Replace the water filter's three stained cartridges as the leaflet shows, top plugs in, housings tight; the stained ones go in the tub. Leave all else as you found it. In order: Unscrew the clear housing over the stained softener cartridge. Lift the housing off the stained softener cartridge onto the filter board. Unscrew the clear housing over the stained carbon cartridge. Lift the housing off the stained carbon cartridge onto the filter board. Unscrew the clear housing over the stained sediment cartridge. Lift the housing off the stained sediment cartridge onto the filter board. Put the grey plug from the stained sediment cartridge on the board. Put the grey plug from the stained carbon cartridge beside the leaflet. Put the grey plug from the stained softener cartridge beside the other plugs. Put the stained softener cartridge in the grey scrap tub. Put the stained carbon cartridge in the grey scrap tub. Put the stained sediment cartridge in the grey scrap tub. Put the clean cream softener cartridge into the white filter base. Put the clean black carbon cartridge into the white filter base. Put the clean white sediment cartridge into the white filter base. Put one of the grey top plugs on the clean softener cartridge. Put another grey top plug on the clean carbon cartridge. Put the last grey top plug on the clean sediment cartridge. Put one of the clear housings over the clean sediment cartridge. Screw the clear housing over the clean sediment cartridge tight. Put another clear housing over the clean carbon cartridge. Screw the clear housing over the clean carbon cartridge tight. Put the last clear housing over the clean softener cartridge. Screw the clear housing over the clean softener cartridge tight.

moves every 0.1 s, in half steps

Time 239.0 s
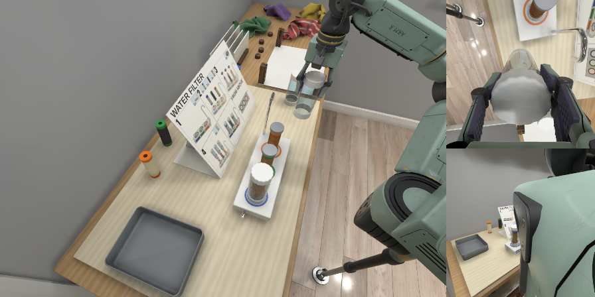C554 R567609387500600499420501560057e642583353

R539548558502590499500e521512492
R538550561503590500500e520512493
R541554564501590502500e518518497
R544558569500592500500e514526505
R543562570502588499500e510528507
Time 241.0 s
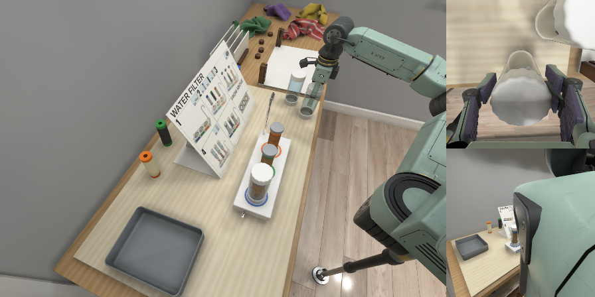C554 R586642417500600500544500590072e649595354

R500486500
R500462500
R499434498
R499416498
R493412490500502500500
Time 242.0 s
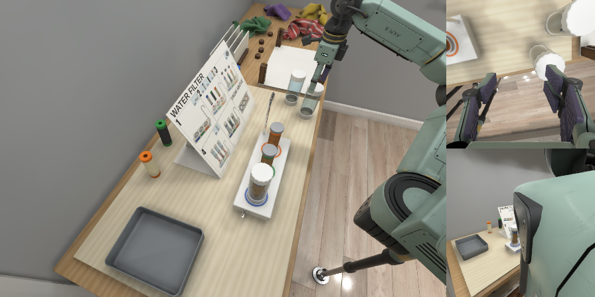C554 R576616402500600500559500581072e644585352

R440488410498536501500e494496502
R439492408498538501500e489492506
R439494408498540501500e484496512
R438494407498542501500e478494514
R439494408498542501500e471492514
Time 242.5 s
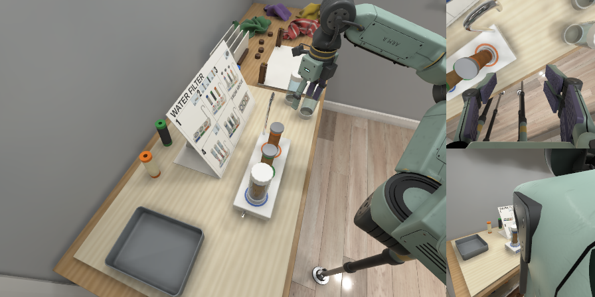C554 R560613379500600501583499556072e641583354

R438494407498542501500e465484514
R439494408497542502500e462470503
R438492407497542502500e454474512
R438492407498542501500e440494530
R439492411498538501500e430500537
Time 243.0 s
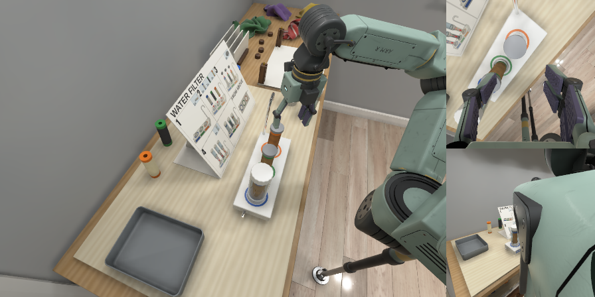C554 R544611354500600501598500520072e629578358

R439494411498536501500e424494529
R439494408498534501500e416494528
R441500404497532500500e406502531
R443504408498528501500e398508531
R452508419498522501500e412506519
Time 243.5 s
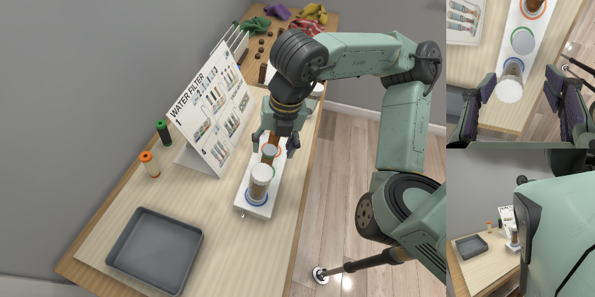C554 R528610329500600501599500490072e606577365

R464510439498514501500e436502508
R480510463498508501500e462504506
R492506486498504501500e484506505
hold
hold
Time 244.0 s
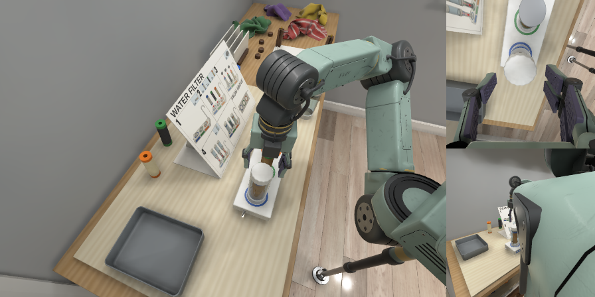C554 R523612321500600500598500482072e596577366

hold
R500524503500504500500
R498552504500506500500
R500570503500506500500
R500572500500506500500
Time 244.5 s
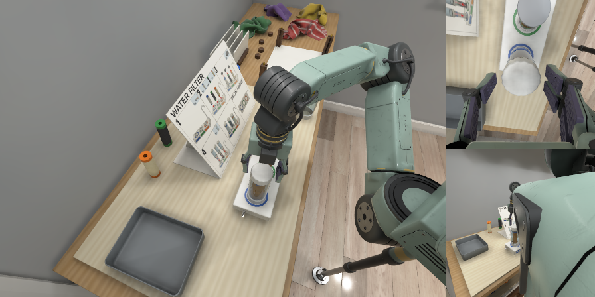C554 R523621321500600500598500479072e598580368

R500566500500506500500e502526516
R500554500e494538522
R500530500498502501500e495528516
Re498512507
hold
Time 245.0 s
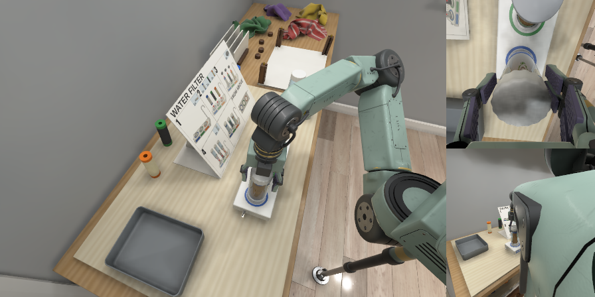C554 R523633321500600500597500476072e597586371

R502500499500500500476
R500500500
hold
hold
hold
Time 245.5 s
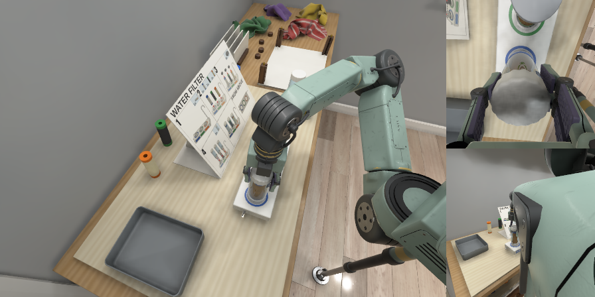C554 R523633321500600500597500476058e597586371

hold
hold
hold
hold
hold
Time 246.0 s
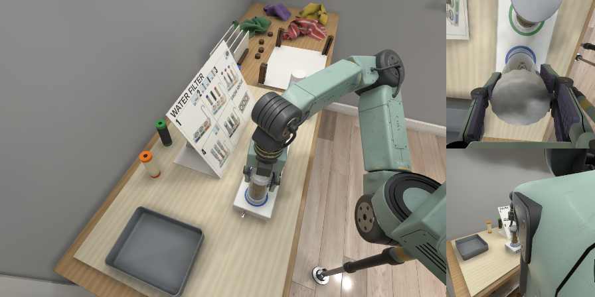C554 R523633321500600500597500476057e597586371

R500500500500450500500
R497500500500400500500
R497500500500378500500e462558523
R499500498500378500500e477534512
R499500498500380500500e492510503
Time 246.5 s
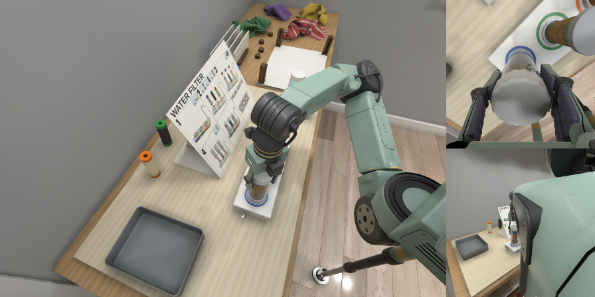C554 R523633321500600500585500553057e591596375

R499500498500380500500e498500501
R499500498500380500500e497500500
R500500497500380500500e501500502
R500500497500378500500e500498500
R500500497500382500500e500498500
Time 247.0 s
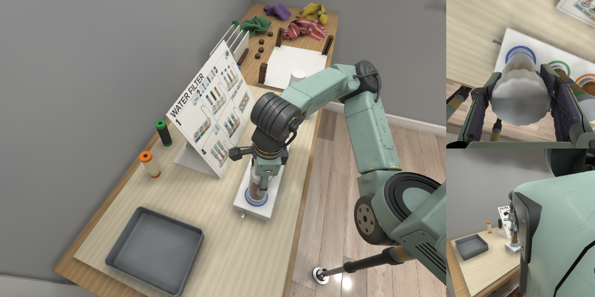C554 R523632321500600500491500600057e590596375

R500498497500380500500e500498500
R502498496500380500500e500500500
R502498496500380500500e500500500
R502498496500380500500e503498500
R503498498500380500500e503498500
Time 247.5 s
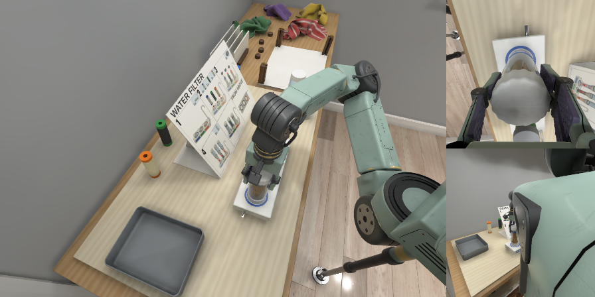C554 R523632321500600500407500536057e590596375

R503498498500378500500e503500500
R503498498500380500500e503500500
R503498498500378500500e501502502
R503498500500380500500e501502502
R503498500500380500500e503500500
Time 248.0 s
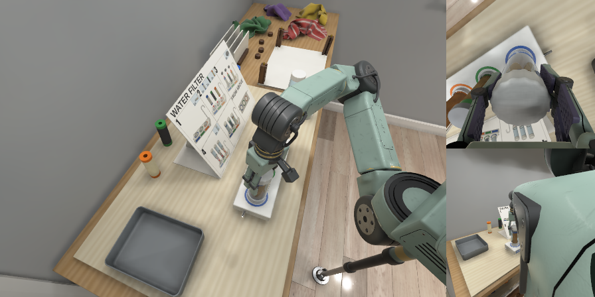C554 R523632321500600500427500432057e590596376

R503498500500378500500e506500501
R503498500500386500500e498506501
R503498500500428500500
hold
hold
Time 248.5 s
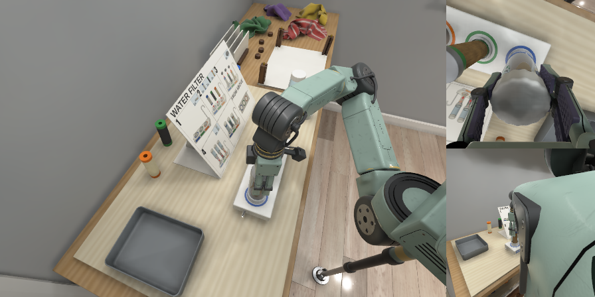C554 R523632321500600500495500400057e589598376

hold
R503498500500500500512
hold
hold
R500500500
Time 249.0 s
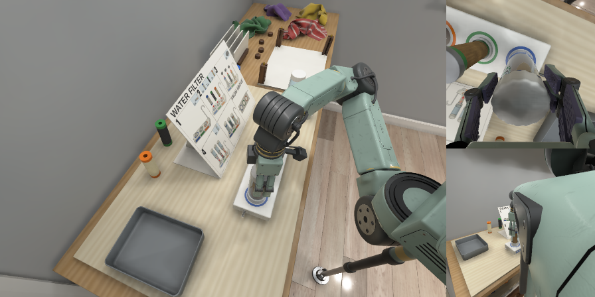C554 R523632321500600500495500400069e590598376

hold
hold
R500500500500526500500
R500500500500572500500e530452483
R500500500500606500500
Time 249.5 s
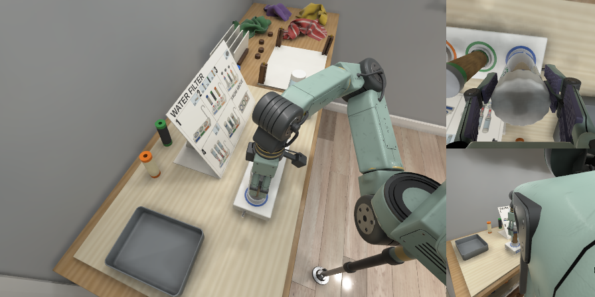C554 R523632321500600501462501407069e592594375

R500500500500618500500e533446478
R500500500498620501500e516476488
R500500500498618501500e506496498
R500500500500618500500e498502501
R500500500500616500500e498502501
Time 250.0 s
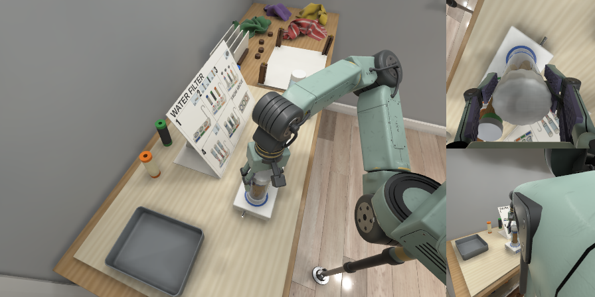C554 R523632321500600500400500491069e596586371

R500500500500616500500e501502502
R500500500498618501500e501504502
R500500500498616501500e502500499
R500500500500618500500e502496499
R500500500500618500500e500496497
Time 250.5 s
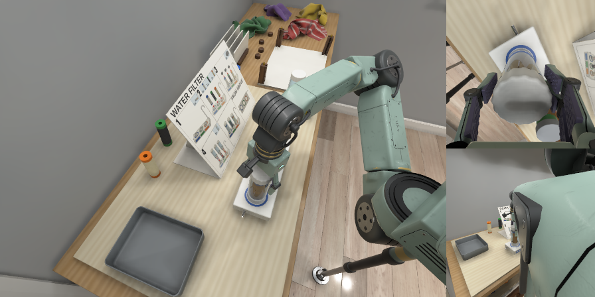C554 R523632321500600500445500583069e597586371

R500500500500616500500e500500500
R500500500500618500500e498502501
R497500500500616500500e497504502
R497500500500618500500e495506504
R500500500500616500500e498506504
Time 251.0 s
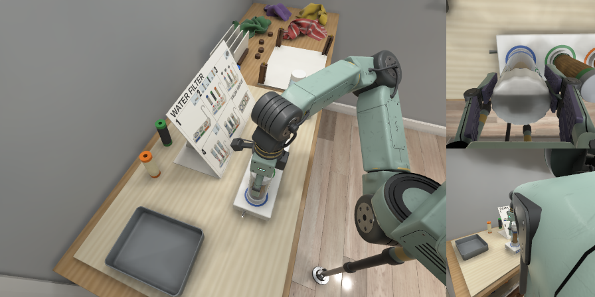C554 R523632321500600500548500588069e596587372

R500500500500616500500e500504503
R500502500500616500500e501502502
R500500500500618500500e505492496
R500500500500618500500e505492496
R500500500500592500478e506490495
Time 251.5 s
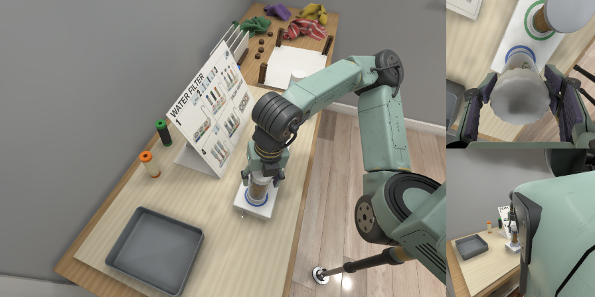C554 R523632321500600500600500502069e596586371

R500500500500546500500
R500500500
hold
hold
hold
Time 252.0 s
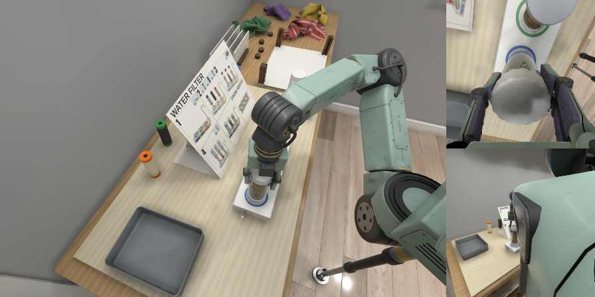C554 R523632321500600500599500490057e597585370

hold
hold
R502500499500472500500
R502500499500426500500e474550525
R502500499500392500500
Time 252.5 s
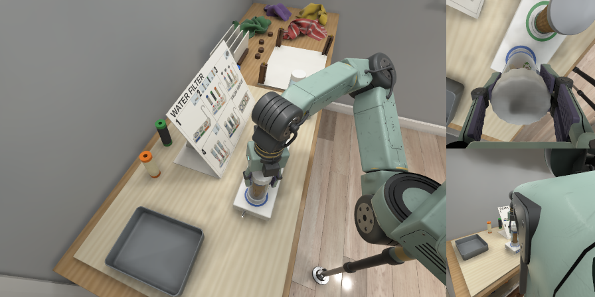C554 R523632321500600500597500524057e595589373

R502500499500378500500e468554521
R502500499500378500500e486524508
R500500500500380500500e497506502
R500500500500376500500e498502501
R500500500500376500500e500500500
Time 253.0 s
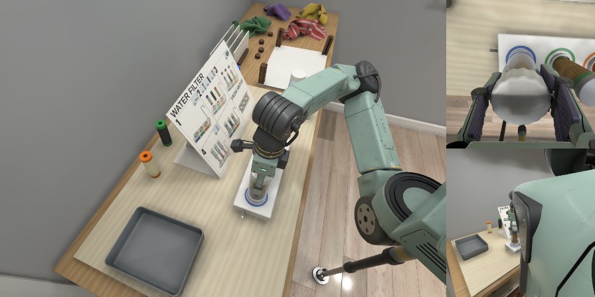C554 R523632321500600500521500598057e590596376

R500500500500376500500e502498499
R500500500500380500500e500496497
R500500500500382500500e505492496
R500500500500380500500e497502500
R500500500500378500500e491508502
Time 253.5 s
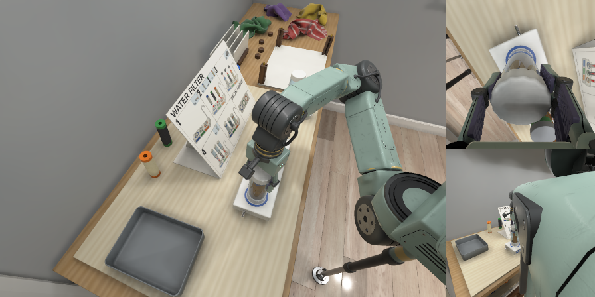C554 R523632321500600499421500562057e591596375

R500500500500378500500e494506502
R499500498501380502500e499496498
R499498498501378502500e500494497
R500498497501378502500e502492496
R502498499501378502500e506494498
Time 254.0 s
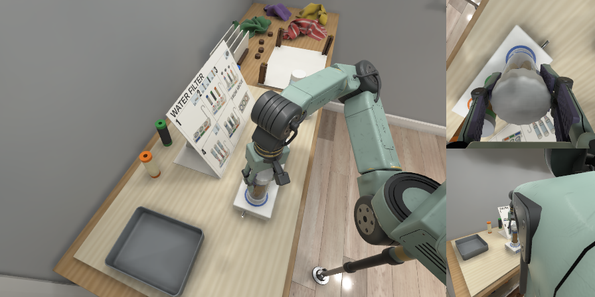C554 R523632321500600500410500457057e590596375

R502498499500378500500e503494498
R500498497500378500500e497506502
R500498497500378500500e495508504
R500498497500378500500e498502501
R502498499500406500500e497506502
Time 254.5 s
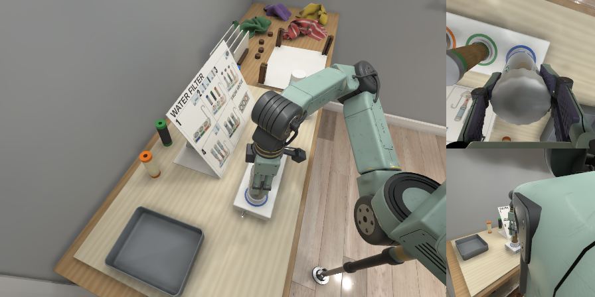C554 R523631321500600500497500400057e590596375

R502498499500452500500
hold
hold
R502500499500500500512
hold
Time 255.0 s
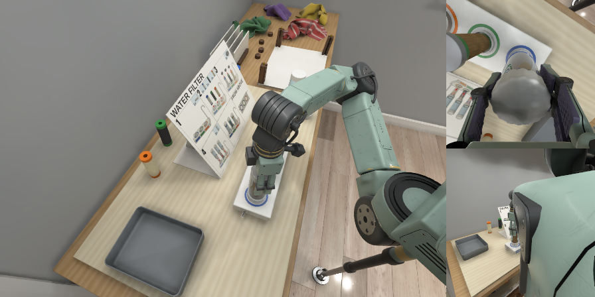C554 R523632321500600500509500400059e589597376

hold
hold
R500500500500508500500
R500500500500550500500
R500498500500594500500e538438477
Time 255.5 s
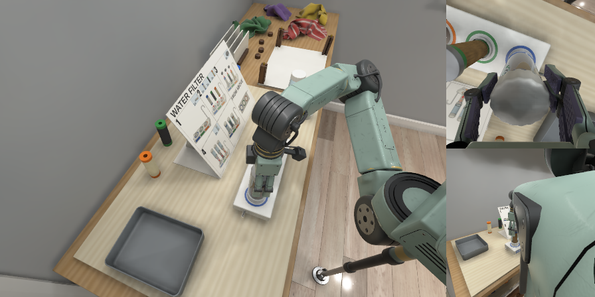C554 R523632321500600500485500401069e591595375

R500498500500618500500
R500500500498622501500e529456478
R500500500498620501500e509492496
R498500501498622501500e501504502
R500500500500622500500e498504501
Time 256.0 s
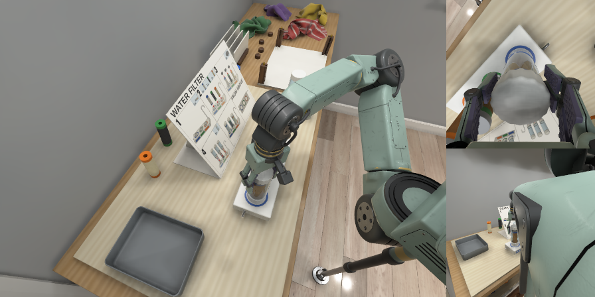C554 R523631321500600500405500470069e596585371

R500500500500620500500e498504501
R500500500500620500500e500500500
R500500500500622500500e500498500
R500502500500622500500e502496499
R500500500500620500500e498506504
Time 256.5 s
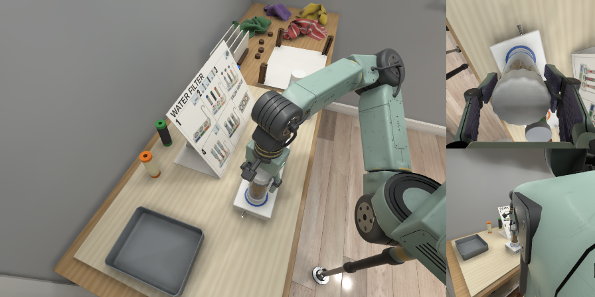C554 R523632321500600500431500573069e596585371

R500500500500620500500e496510505
R500500500498620501500e500506503
R500500500500620500500e501502502
R500500500500620500500e498502501
R500500500500620500500e498504501
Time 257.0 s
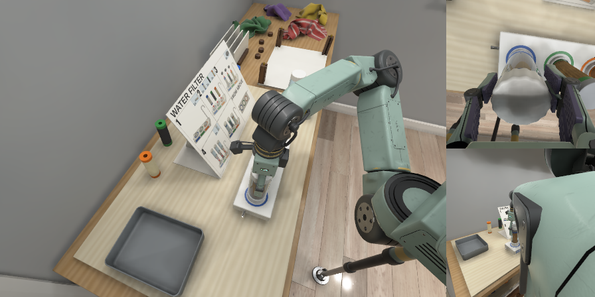C554 R523631321500600500535500594069e596586371

R500500500500620500500e498502501
R500500500500620500500e500500500
R500500500500620500500e502498499
R500502500500622500500e502498499
R500500500500614500479e500498500
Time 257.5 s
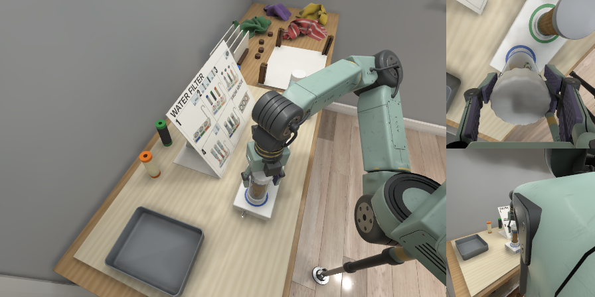C554 R523632321500600500599500512069e596586371

R500500500500572500500e500498500
R500500500500528500500
hold
hold
hold
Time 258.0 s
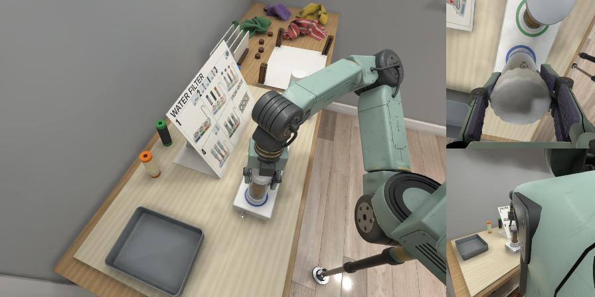C554 R523632321500600500599500490057e596586371

hold
hold
R500500500500492500500
R500500500500450500500
R500500500500406500500e463564528
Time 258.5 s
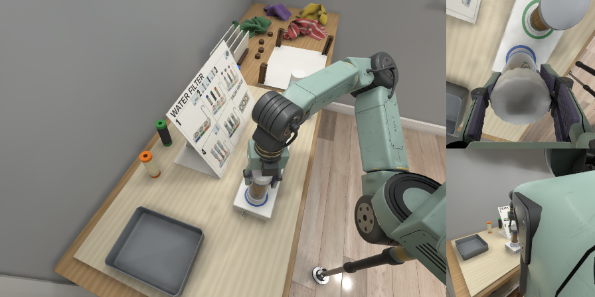C554 R523631321500600500599500514057e595588372

R500500500500382500500e467554522
R500500500500380500500e488520507
R500500500500380500500e501502502
R500500500500378500500e494508502
R500500500500378500500e494508502
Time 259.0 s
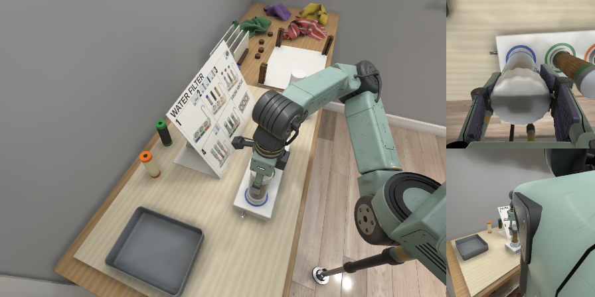C554 R523631321500600500531500595057e591596375

R500500500500378500500e497500500
R500500500500380500500e500494497
R499500498500380500500e502494499
R499500498500378500500e500494497
R499500498500378500500e500498500
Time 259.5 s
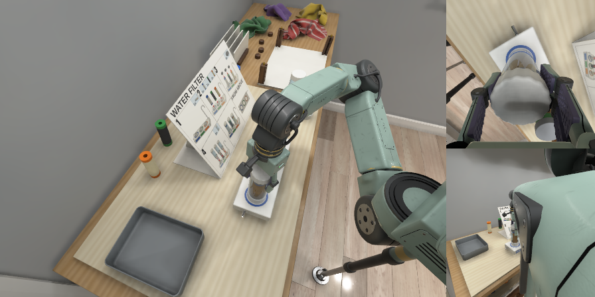C554 R523631321500600500429500570057e591595375

R499498498500380500500e498502501
R500498497501378502500e500500500
R500498497501380502500e502496499
R500498497500378500500e502494499
R500498497500380500500e498502501
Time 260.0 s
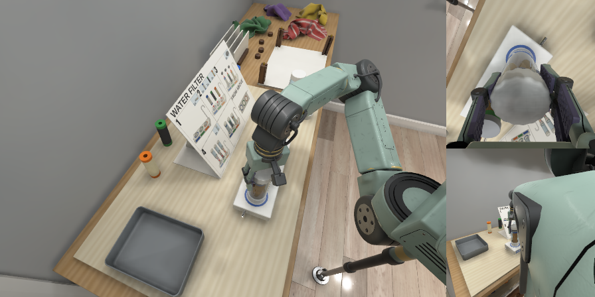C554 R523631321500600500405501468057e590595375

R500498497500378500500e497506502
R500498497500378500500e498504501
R502498499500380500500e500500500
R502498499500378500500e503498500
R502498499500386500500e498504501
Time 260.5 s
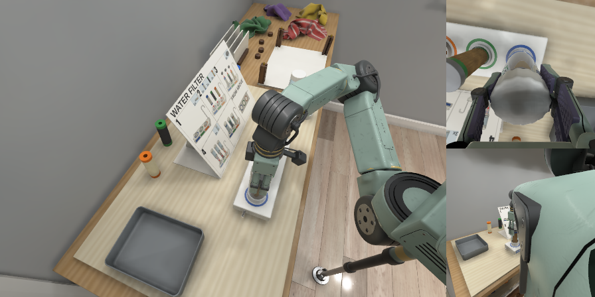C554 R523631321500600500487500401057e590596375

R502498499500426500500
R502498499500472500500e497502500
hold
hold
R502498499499500498512
